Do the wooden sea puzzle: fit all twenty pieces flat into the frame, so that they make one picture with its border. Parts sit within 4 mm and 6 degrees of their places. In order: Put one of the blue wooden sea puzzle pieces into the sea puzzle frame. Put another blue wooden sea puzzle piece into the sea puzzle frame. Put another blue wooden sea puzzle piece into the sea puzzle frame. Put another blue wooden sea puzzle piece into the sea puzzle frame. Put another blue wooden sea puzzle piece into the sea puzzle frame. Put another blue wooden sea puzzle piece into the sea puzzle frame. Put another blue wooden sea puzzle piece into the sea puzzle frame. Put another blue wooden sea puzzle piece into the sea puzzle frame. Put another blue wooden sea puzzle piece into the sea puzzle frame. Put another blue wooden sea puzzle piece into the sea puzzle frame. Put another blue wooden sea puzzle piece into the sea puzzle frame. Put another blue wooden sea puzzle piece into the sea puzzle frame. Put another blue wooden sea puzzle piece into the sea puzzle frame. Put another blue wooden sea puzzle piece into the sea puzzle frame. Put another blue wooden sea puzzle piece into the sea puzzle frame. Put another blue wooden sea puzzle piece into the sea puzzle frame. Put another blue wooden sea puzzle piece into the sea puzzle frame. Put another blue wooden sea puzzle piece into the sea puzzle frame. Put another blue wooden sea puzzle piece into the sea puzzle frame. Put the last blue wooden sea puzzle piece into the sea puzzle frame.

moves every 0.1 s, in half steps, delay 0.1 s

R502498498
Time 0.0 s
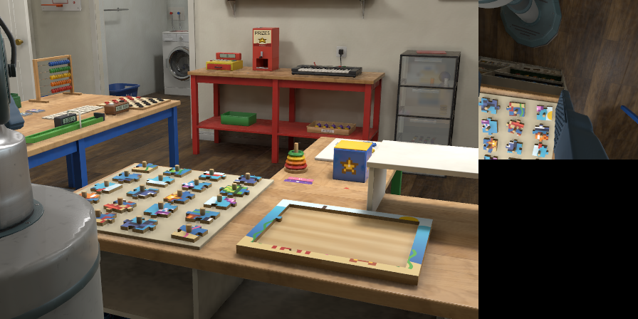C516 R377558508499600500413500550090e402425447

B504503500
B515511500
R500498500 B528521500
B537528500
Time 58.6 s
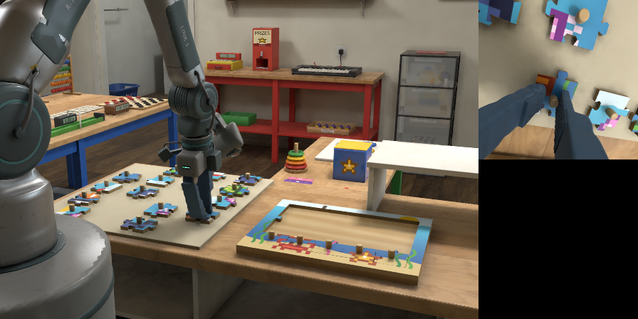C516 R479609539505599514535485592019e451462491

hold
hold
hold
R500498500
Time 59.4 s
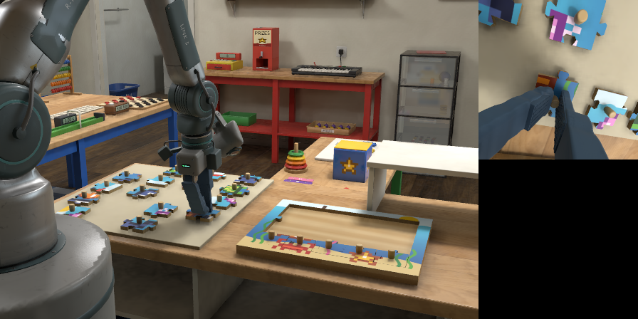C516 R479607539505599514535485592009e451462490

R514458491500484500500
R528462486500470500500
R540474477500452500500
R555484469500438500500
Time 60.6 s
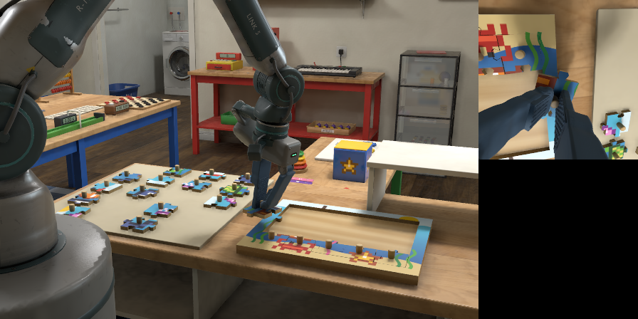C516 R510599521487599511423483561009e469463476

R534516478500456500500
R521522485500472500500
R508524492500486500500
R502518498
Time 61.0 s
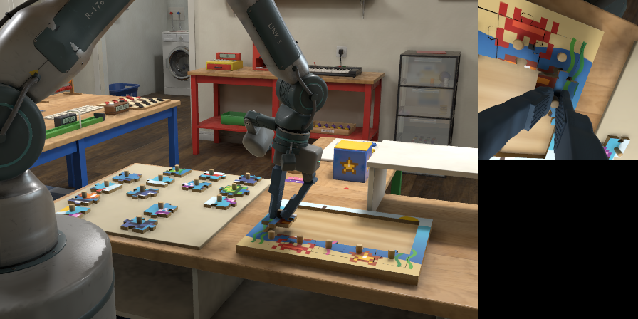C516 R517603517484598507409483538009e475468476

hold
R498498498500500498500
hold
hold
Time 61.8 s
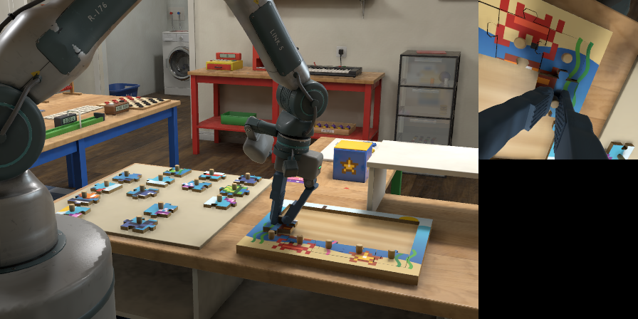C516 R517606517484599506408483536009e477470477

R498504498
hold
R496502501
hold
R496502499
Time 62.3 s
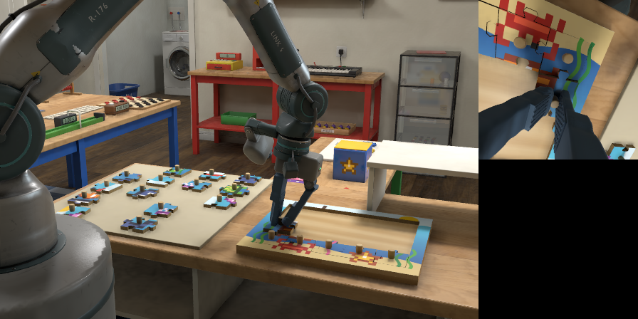C516 R517606517484599506408483536009e477471477

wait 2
R498500498
R498498498
R496498499
R496500499
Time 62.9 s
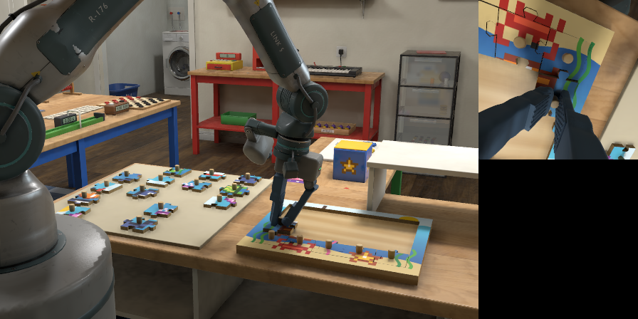C516 R517606517484599506408483536009e477471477

R496502499
R498502500
hold
hold
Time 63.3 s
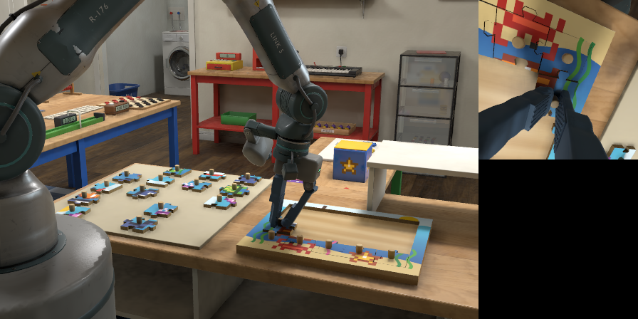C516 R517607517484599506408483536009e478471477

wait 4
R496496499
hold
hold
hold
R496500499
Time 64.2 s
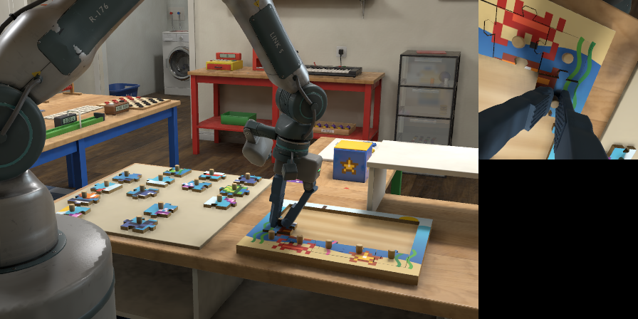C516 R517607518485599506408483536009e477471477

R496504499
hold
R496502499500502500510
hold
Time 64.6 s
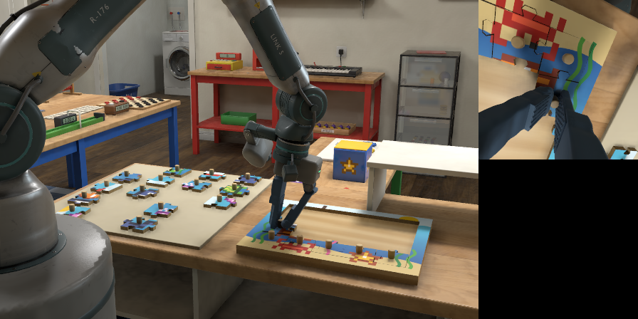C516 R517608517484599506408483536009e478471478

hold
hold
R498494500
R498478500
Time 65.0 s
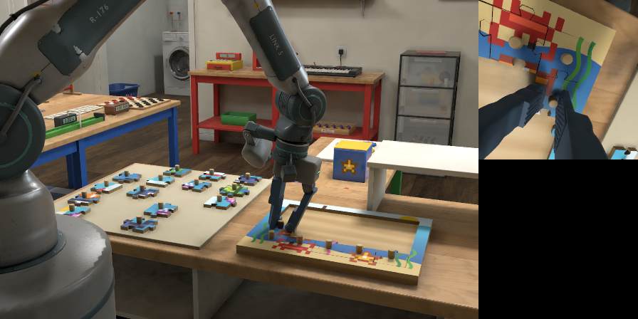C516 R516608517484599506408483536019e478471478

R494460501502498500500
R482456504502488500500
R468466511500476500500
R443480521498458500500
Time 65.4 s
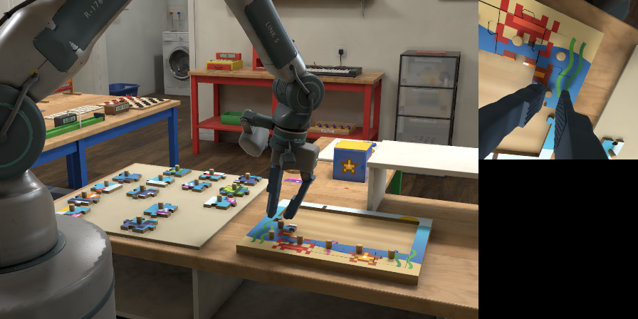C516 R515601518484599506406483531019e475467476

R423488530500442500500
R407492533500430500500
R400494537500424500500
R396496540500422500500
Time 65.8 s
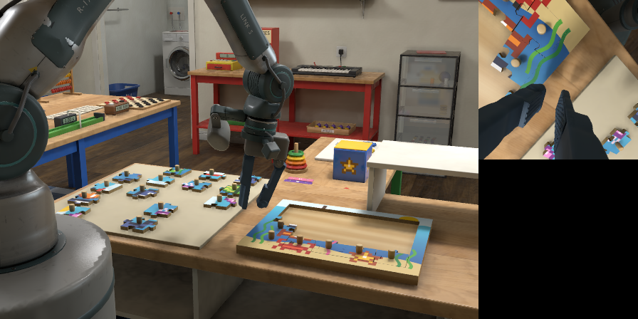C516 R499599525484599499402484490019e467464481

R394498540500420500500
R394498540500420500500
R394498540500422502500
R396498540500422502500
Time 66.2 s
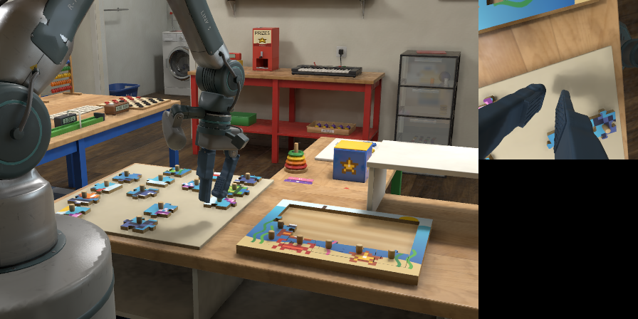C516 R477599533488599490423485438019e454462489

R398498539500420502500
R398498539500420502500
R398498539500422502500
R396498540500422502500
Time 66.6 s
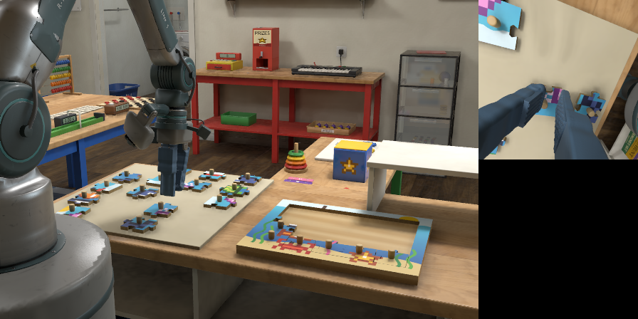C516 R456599542495599485469484406019e441462495

R397498542502422502500
R399496541502420502500
R399496541500422502500
R399498541500422502500
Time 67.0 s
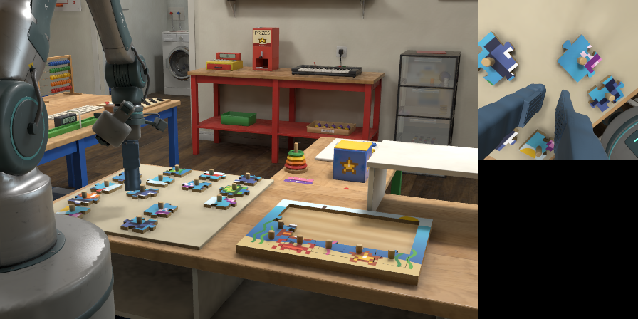C516 R435599551504599485525485404019e427462500

R401500541500422502500
R410500539502428502500
R421500532502438502500
R440506524502454502500
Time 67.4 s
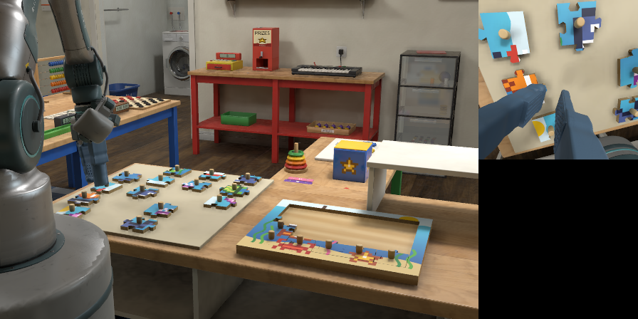C516 R416600560511599489570485430019e414465504

R456512516500468502500
R477516509500482502500
R491512504500492502500
R498506498
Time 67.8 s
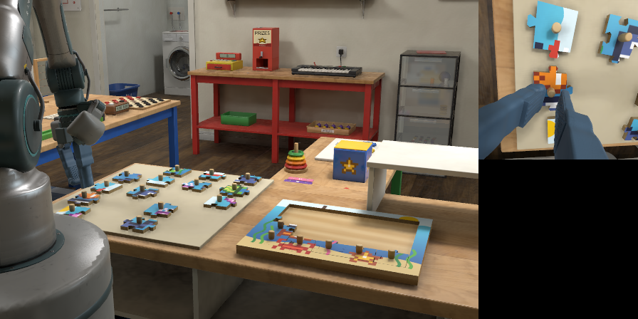C516 R408603563512599491583485447019e408467506

hold
hold
R502498498
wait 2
R502498498
R503498495
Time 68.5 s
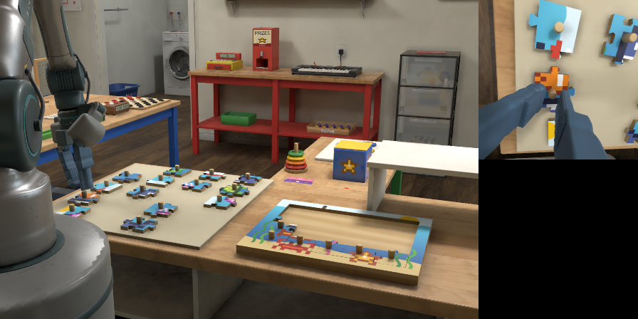C516 R408603563512599492583486447019e407468507

hold
hold
R502498498
hold
R502504498502498500500
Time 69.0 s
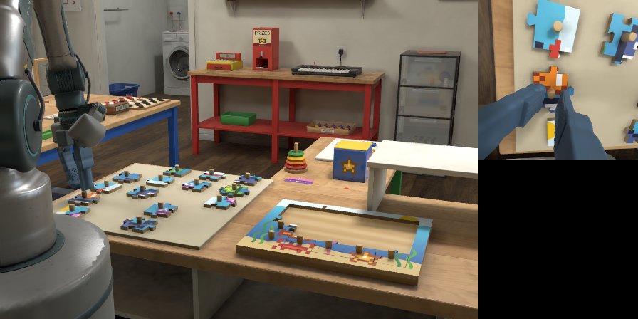C516 R408603563512599492583486447019e408468507

R502514500
R500522500
R498522500
R498516498
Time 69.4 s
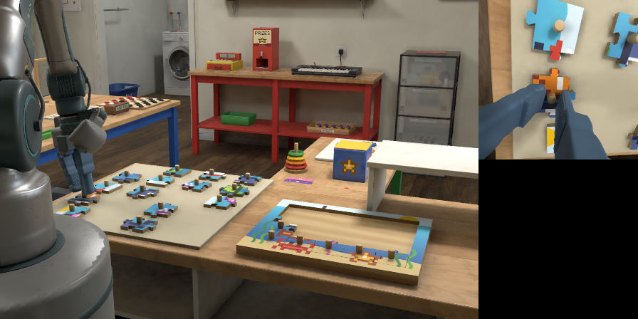C516 R408607563512599492584486447019e408469508

R500508498
R502502498502500500481
hold
hold
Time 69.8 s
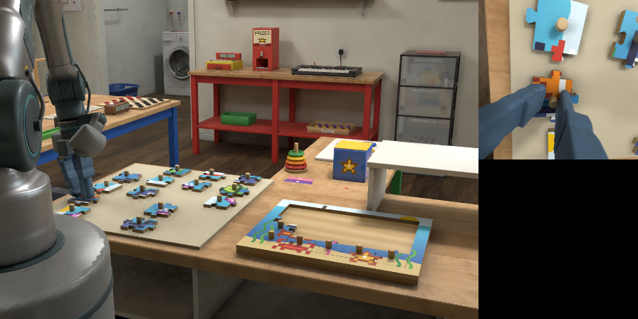C516 R408609564512599493584486447019e407471510

hold
hold
hold
hold
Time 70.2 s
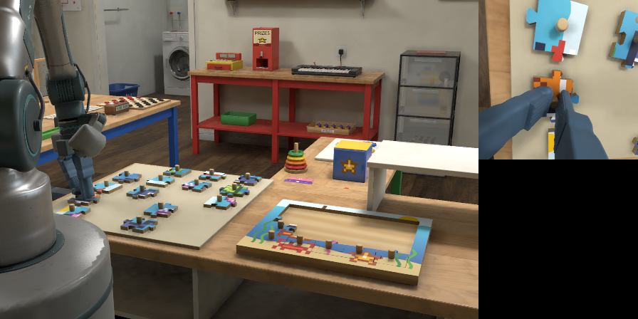C516 R408609564512599493584486447010e407471509

R501496496
R501486496
R503472495
R511462493500506500500
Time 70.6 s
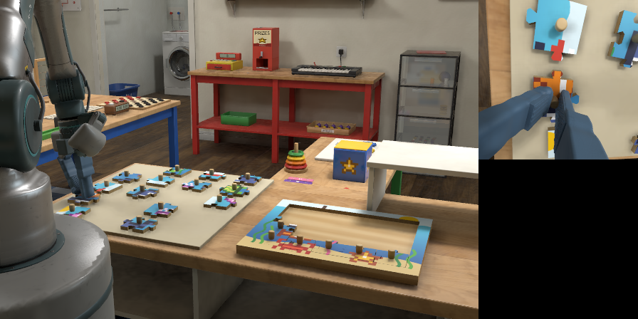C516 R408608563512599493584486447010e407470509

R524458488500518500500
R543462482500532500500
R565472471498548500500
R587484460498564500500
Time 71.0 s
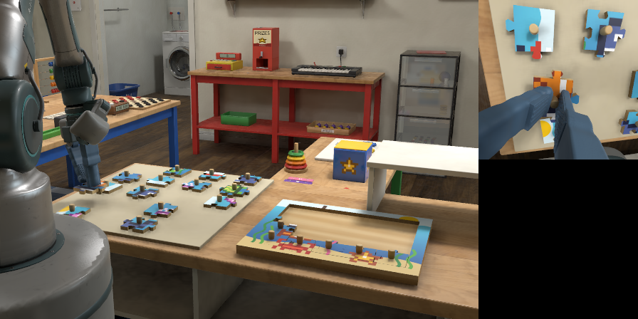C516 R414600561511599491574486434010e410465505

R604492452500578500500
R614494450500586498500
R615496447498588498500
R616498449498586498500
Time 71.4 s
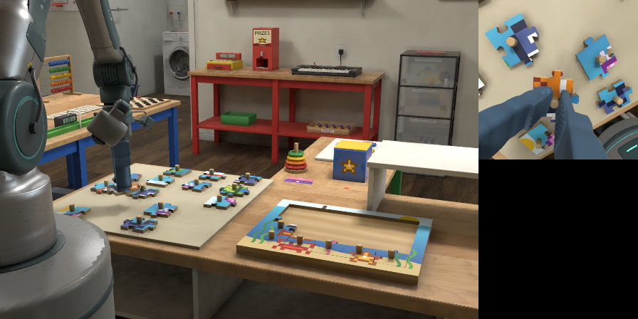C516 R435599552504599486528486405010e423462501

R614498450500586498500
R614496450500586498500
R616496449498588498500
R616498449498588500500
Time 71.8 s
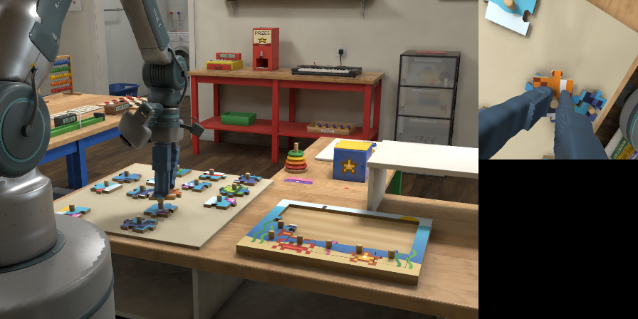C516 R459599541495599486467485407010e438461496

R614500452500586500500
R614498452500586498500
R615498454500586498500
R615498454500586498500
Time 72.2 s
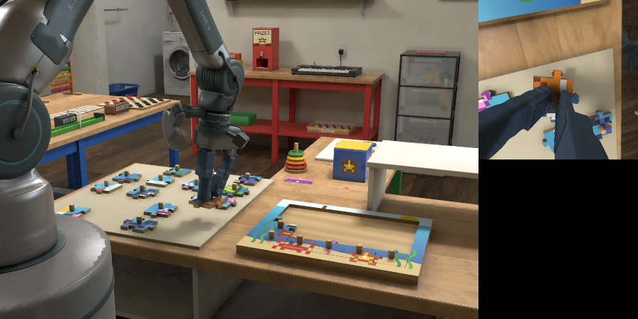C516 R482599531486599491418484444010e454462489

R615498454500586498500
R615498454500588498500
R615498454500588500500
R611498455500582498500
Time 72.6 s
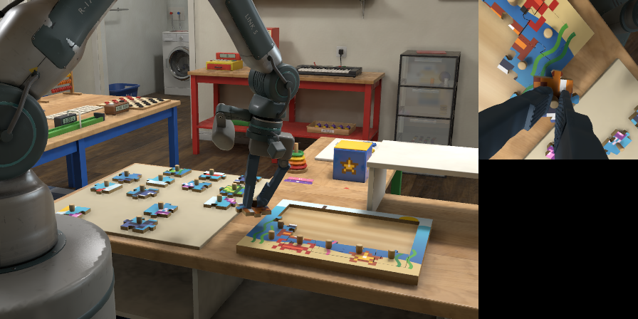C516 R506599522483599501402483503010e468465480

R599502459500574498500
R581506469500562498500
R560514476500546498500
R538520485500530498500
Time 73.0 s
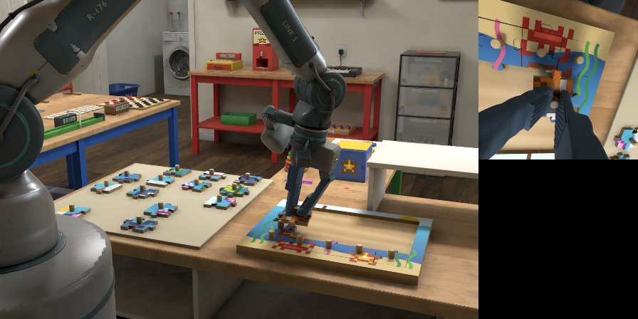C516 R524600515484598508413482547010e478469473

R517524492500516498500
R506520499
hold
hold
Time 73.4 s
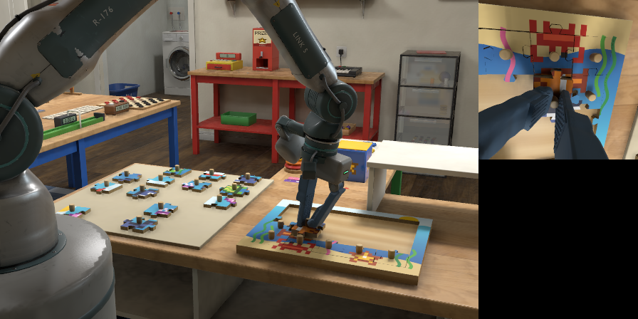C516 R530605513486599510421483559010e483473472

R498496498
hold
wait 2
R494496501
hold
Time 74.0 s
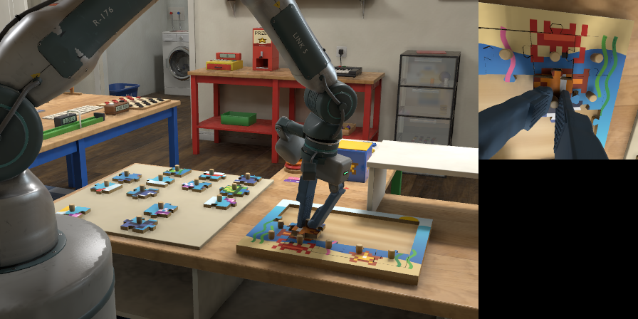C516 R530605512486599510421483559010e483473472

hold
hold
R498500498500498498500
R498502498500494498500
R498502498
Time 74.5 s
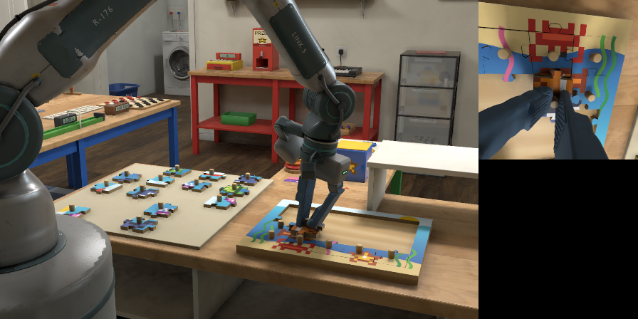C516 R530605513486599510421483559010e482473473

R498502498
R498502498
R498504498
hold
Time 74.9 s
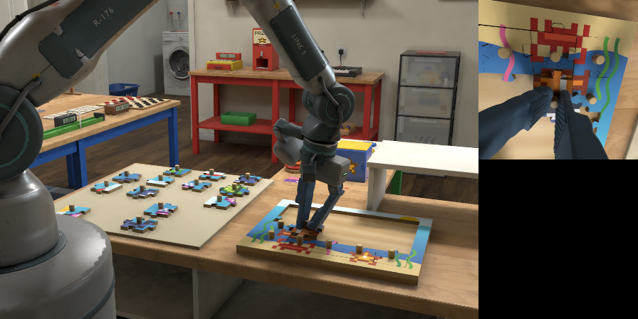C516 R530606513487599510419484556010e483473473

hold
hold
R496498499500500498500
hold
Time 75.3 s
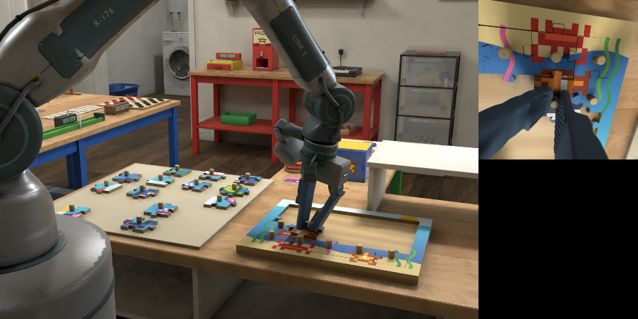C516 R530606512486599510419483556009e483473473

hold
R497498497
R498500498
R498500500
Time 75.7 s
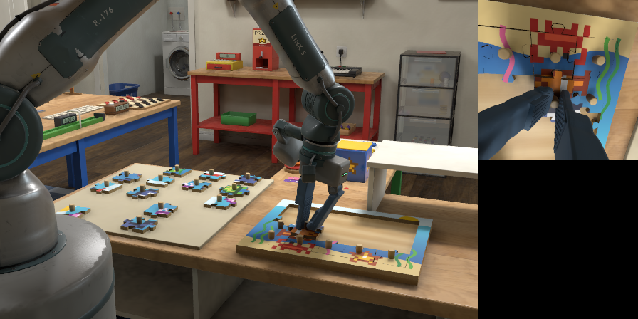C516 R530606512487599510419484557009e483473473

R498500500
hold
hold
hold
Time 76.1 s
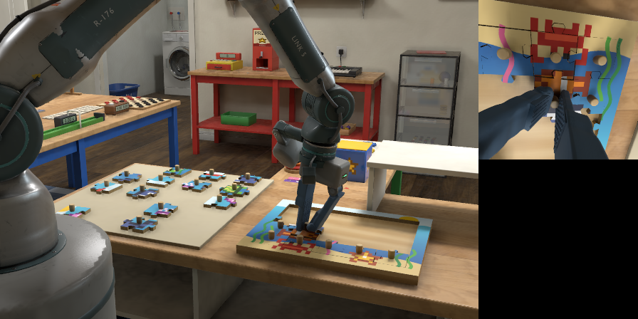C516 R530607512487599509419484557009e483473473

R496500501500500498500
R496504501497500497500
hold
R498502498500500498510
hold
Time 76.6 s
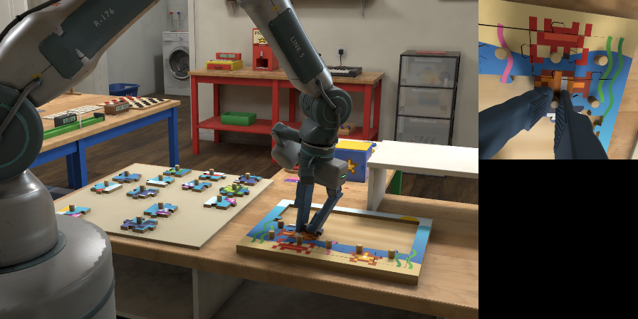C516 R530608513488599508419486557009e483474474

hold
hold
R498496498
R498478498
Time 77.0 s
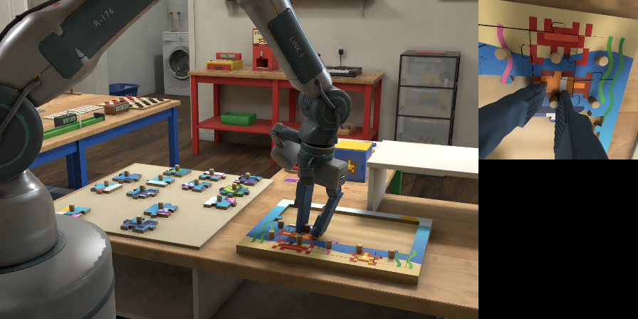C516 R530608512489599508419486557019e483474474

R494460501500498500500
R482456512500488500500
R467466526500474500500
R445478545500454500500
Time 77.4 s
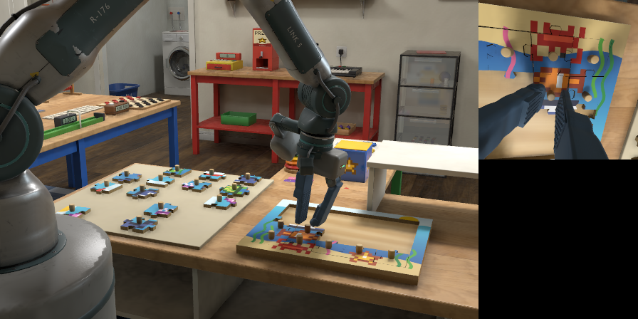C516 R529602513489599508417486554019e480470473

R425488560500438500500
R408494574500426500500
R400496582500420500500
R398496584500416500500
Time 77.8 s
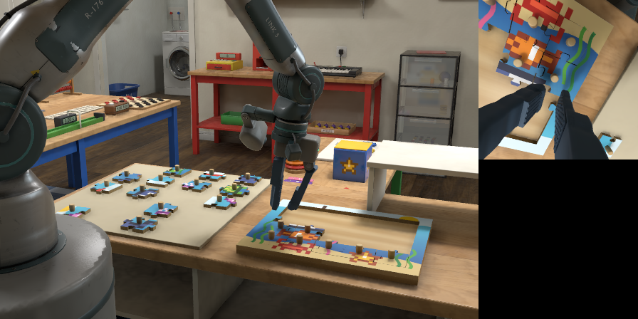C516 R515600525487599503402486517019e472468480

R398496582500414502500
R398498582498414502500
R398498584500416502500
R398498584500416500500
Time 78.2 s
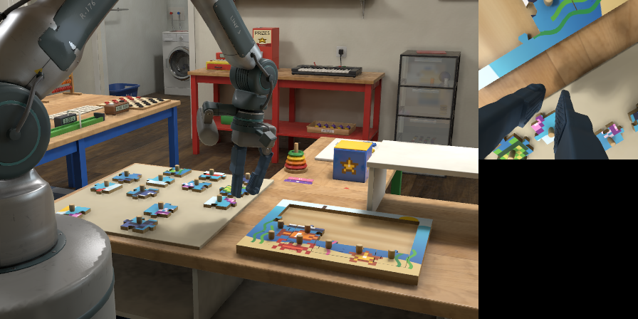C516 R494599543488599494410486458019e461469492

R398498584500416502500
R398498584500416502500
R400498586500416502500
R400498584500416500500
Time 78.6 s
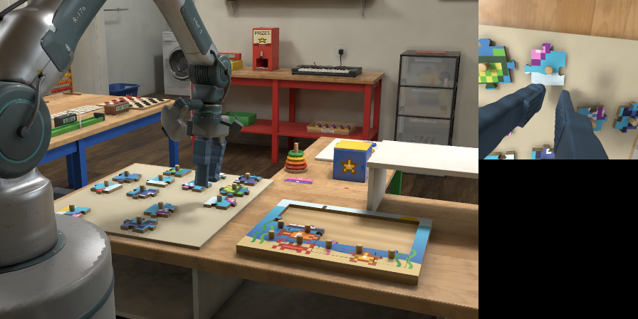C516 R474599561493599488451486414019e449473504

R400498584500416500500
R400498584502416502500
R400498586502416502500
R400498586500416502500
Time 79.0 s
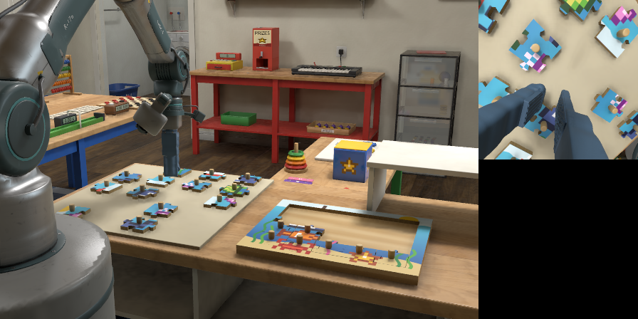C516 R453599579502599486509485401019e435479514

R402498585500416500500
R413500577500424502500
R425500566502434502500
R443506550502450502500
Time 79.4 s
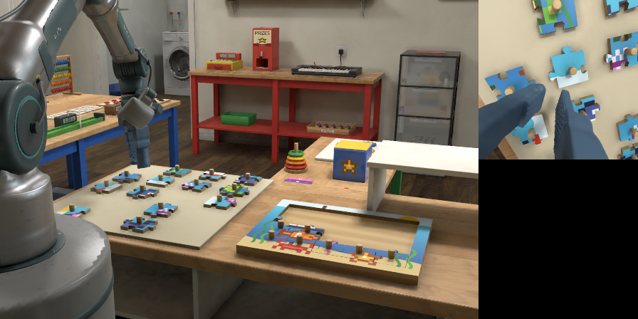C516 R435599595508599488557485419019e422488522

R458510534502464500500
R478514519502480500500
R490512508502492502500
R498506500502498502500
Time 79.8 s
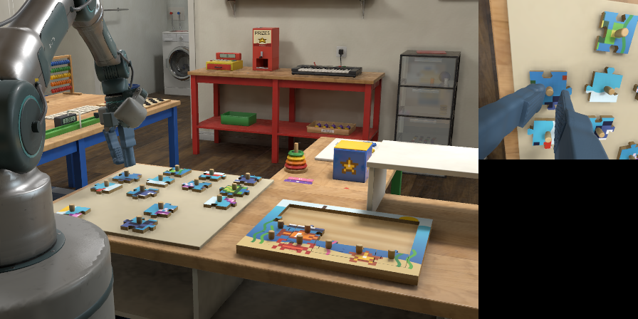C516 R424602605512599491581485443019e416495526

hold
hold
hold
hold
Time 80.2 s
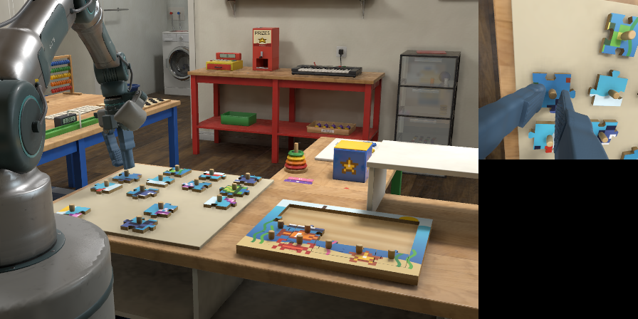C516 R424603605511599492582486444019e416495526

R503496495
R505496495
hold
hold
hold
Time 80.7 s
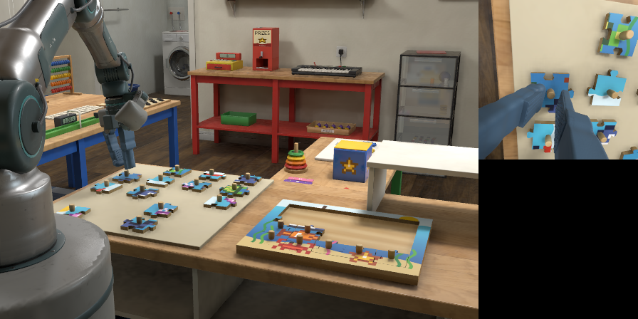C516 R424603605511599492582486444019e417495526

R500510498
R500524498
R500526498
R498518498
R498510498
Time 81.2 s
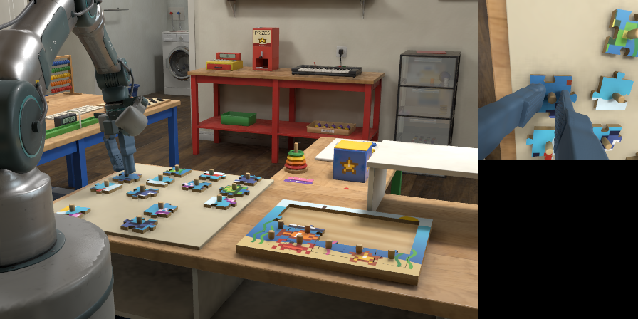C516 R424607605511599492582486444019e417497527

R500504498500500500481
R502500498
hold
hold
